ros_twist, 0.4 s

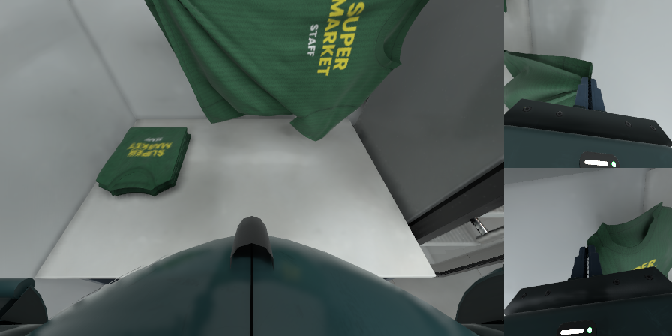R 676 -389 1395, 88 1 -47, -47 0 -88, 4. L 674 235 1399, 89 0 -46, 46 0 89, 3. Base. Head 0 50. Camera 107 0 1416, 64 0 -77, 0 -100 0

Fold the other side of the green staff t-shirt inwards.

right_twist: {linear: {x: 0.000, y: 0.000, z: 0.000}, angular: {x: 0.00, y: 0.00, z: 0.00}}
right_gripper: {position: 0.007}
left_twist: {linear: {x: 0.000, y: 0.000, z: 0.000}, angular: {x: 0.00, y: 0.00, z: 0.00}}
left_gripper: {position: 0.000}
cmd_vel: {linear: {x: 0.000, y: 0.000}, angular: {z: 0.000}}
head: {pan: 0.00, tilt: 0.00}
